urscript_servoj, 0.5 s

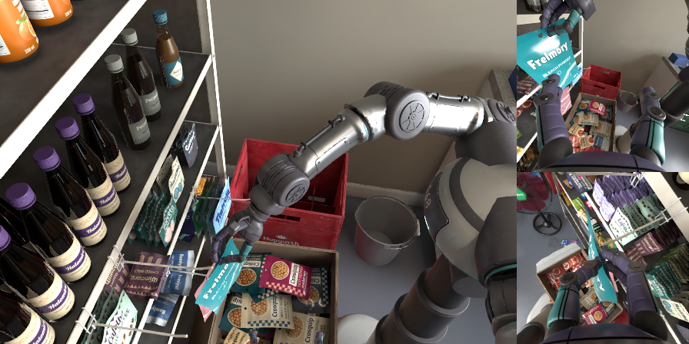R joints 121 -22 38 51 -24 -27 67, 463 153 1202, 50 51 -70, 85 -46 28, 0, tips 0 -4 96, 8 4 97, -8 5 97. L joints 136 61 6 85 27 -78 -31, 336 256 1186, 18 -97 -18, -98 -20 9, 83, tips 0 50 96, 8 -49 97, -8 -49 97. Torso joints 490. Camera 340 453 1790, 13 -64 -76, -98 -19 0
servoj([2.1160, -0.3762, 0.6671, 0.8829, -0.4129, -0.4701, 1.1770]) # right
rq_move(255) # right
set_thumb([0.000, -0.004, 0.096]) # right
set_index([0.008, 0.004, 0.097]) # right
set_middle([-0.008, 0.005, 0.097]) # right
servoj([2.3653, 1.0612, 0.0978, 1.4775, 0.4740, -1.3537, -0.5391]) # left
rq_move(0) # left
set_thumb([0.000, 0.050, 0.096]) # left
set_index([0.008, -0.049, 0.097]) # left
set_middle([-0.008, -0.049, 0.097]) # left
set_torso([0.490])

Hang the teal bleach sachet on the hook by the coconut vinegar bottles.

servoj([2.0349, -0.3871, 0.6756, 0.7411, -0.4154, -0.5402, 1.1175]) # right
set_thumb([0.000, -0.001, 0.094]) # right
set_index([0.008, 0.001, 0.095]) # right
set_middle([-0.008, 0.001, 0.095]) # right
